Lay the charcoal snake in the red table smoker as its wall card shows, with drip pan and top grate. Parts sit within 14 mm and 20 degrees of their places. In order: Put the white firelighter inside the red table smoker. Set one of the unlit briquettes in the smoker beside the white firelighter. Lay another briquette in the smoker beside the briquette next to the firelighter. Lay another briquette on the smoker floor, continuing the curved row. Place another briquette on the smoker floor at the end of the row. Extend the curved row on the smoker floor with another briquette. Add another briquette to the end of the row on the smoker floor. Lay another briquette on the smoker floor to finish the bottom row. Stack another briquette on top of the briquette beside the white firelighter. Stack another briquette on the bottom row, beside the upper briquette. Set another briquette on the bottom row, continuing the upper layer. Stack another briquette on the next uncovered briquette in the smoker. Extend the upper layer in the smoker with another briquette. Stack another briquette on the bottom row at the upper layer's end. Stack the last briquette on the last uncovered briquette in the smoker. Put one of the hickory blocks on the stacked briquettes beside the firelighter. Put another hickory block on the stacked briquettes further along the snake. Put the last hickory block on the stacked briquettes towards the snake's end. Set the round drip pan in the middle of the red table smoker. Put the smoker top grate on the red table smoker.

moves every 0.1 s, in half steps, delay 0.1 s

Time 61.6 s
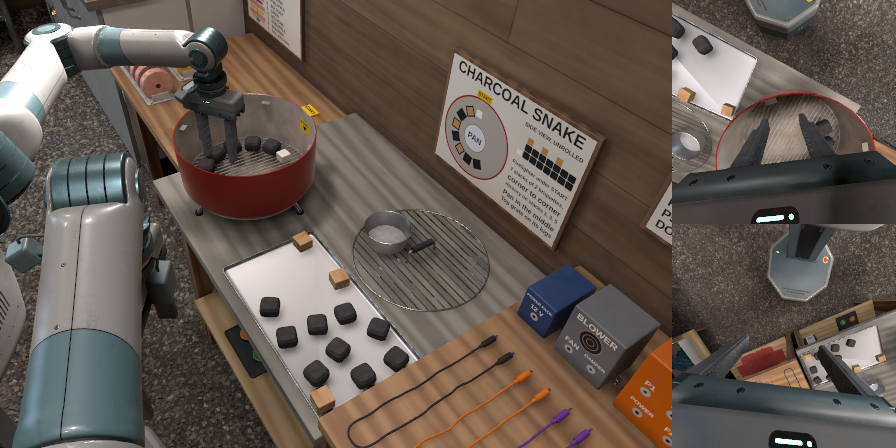C544 R450649342500600500499500600128e464597263 L441700510500600501409500541058e361645529

L564500386498550499500
L561516387497552501500
L559532386497552501500
L556548389497552501500
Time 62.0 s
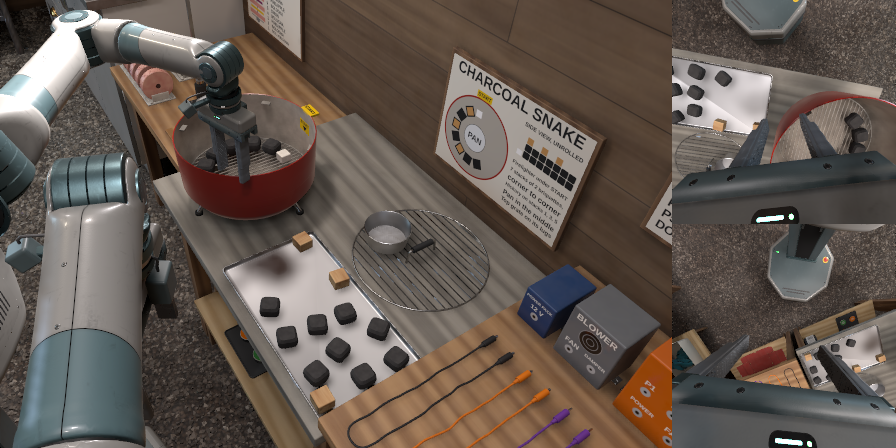C544 R450649342500600500499500600128e464597263 L452699488500600501427499568058e382637529

L552564394498550499500e601472484
L546578400498550499500e600476481
L541588407498550499500e600480477
L536594413498550499500
